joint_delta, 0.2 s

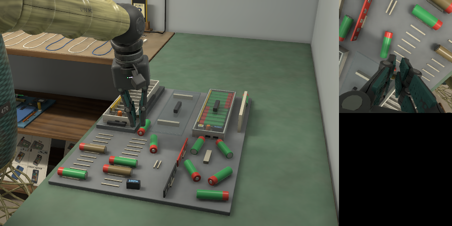R joints 131 33 63 121 -64 -65 -29, 586 -16 84, 7 11 -99, -96 -26 -10, 11. Torso joints 459. Camera 879 -876 541, -22 87 -44, 97 25 1

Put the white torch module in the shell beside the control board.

R465514539508501498324489 T501
